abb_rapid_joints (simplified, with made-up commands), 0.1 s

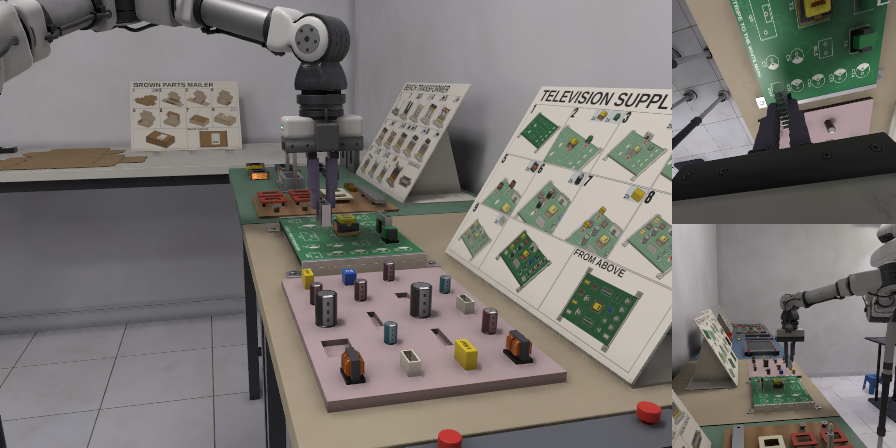R joints -81 110 98 114 75 75 -131, 649 186 105, 1 0 -100, 98 20 1, 12. Torso joints 613. Base. Camera 659 -623 279, 1 97 -25, 100 -1 0
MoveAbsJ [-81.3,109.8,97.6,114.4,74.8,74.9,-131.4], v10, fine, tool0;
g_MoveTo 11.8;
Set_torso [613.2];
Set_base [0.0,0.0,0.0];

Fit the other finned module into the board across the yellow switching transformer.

MoveAbsJ [-87.1,109.2,98.0,111.7,74.7,75.4,-123.5], v400, fine, tool0;
g_MoveTo 0.0;
Set_base [-0.1,0.1,0.0];
